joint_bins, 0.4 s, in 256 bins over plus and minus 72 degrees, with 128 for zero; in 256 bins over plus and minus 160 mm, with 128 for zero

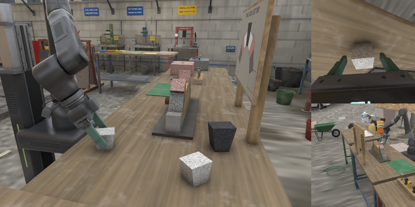R joints 50 26 95 37 54 -92, 388 -306 38, 48 18 -86, -36 93 0, 88. Torso joints 329. Base. Camera 654 -828 333, -18 93 -32, 98 19 1

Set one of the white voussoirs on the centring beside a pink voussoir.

127 131 128 129 125 127 204 128 128 128 128
